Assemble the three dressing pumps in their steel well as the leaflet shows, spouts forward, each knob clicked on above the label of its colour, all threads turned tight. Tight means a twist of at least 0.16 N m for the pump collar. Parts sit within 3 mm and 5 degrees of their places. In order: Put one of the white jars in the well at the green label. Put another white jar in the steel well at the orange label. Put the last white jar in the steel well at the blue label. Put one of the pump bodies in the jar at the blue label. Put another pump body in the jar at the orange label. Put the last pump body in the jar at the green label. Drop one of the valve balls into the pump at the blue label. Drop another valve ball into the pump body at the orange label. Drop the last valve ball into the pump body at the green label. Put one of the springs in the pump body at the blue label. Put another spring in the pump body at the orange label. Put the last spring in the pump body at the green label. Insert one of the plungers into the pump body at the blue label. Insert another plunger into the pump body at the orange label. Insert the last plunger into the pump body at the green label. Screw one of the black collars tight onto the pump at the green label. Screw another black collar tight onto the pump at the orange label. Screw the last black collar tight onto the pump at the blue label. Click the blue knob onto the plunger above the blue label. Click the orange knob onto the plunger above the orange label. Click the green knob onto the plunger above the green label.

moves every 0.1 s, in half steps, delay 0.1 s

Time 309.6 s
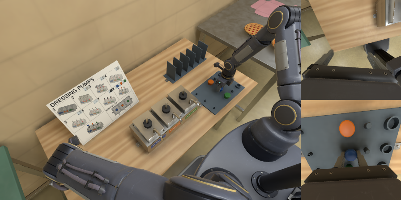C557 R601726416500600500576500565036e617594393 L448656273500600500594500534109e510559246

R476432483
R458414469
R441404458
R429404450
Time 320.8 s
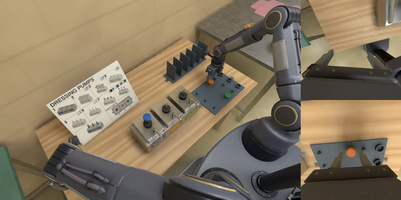C557 R588718431500600500576500565051e614596394 L448656273500600500594500534109e510558246

R505546496
R502532499
hold
R501502497
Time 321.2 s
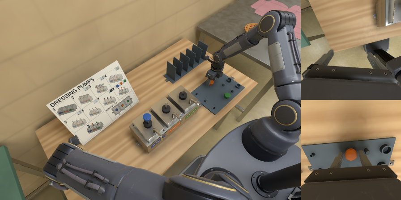C557 R589727430500600500576500565051e612601397 L447656273500600500594500534109e510558246

hold
R499500498500500500473
hold
hold
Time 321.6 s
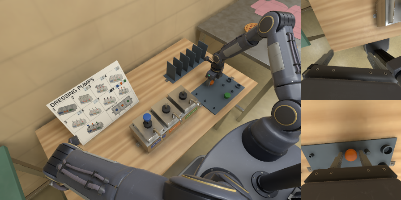C557 R589727430500600500576500565051e612601397 L448656273500600500594500534109e510558246

R502498499
hold
hold
hold
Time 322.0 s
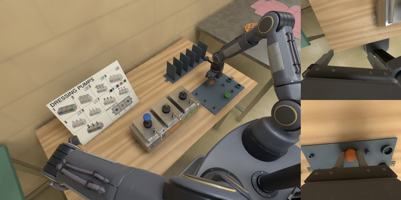C557 R589727430500600500576500565036e612601397 L448656273500600500594500534109e510558246

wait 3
R499480498
R496458495
R481436479
R463426461
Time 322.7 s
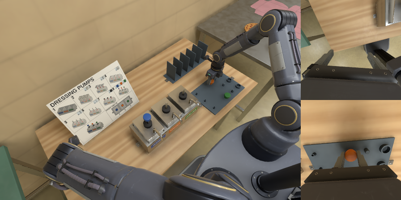C557 R588721430500600500576500565036e613595394 L448656273500600500594500534109e510558246

R441422441
R426428430500500500500
R412436429
R404442434
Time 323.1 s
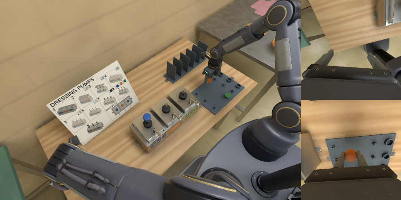C557 R575706418500600500576500565036e605582384 L447656272500600500594500534109e510558246

R396446448
R394446457
R393444456
R397442445
